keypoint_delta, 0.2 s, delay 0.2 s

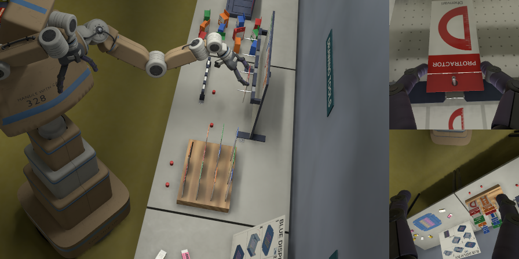R -319 1191 1030, 7 100 -7, 71 0 71, 126, tips 0 -74 146, 0 74 147. L 341 1483 1346, 70 70 -10, 15 0 99, 77, tips 0 47 146, 0 -46 147. Base. Camera 1729, 6 82 57, 100 -7 0

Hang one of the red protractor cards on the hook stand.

R500500500 L510500499498498485503498514t500490500i500515499 B500500500
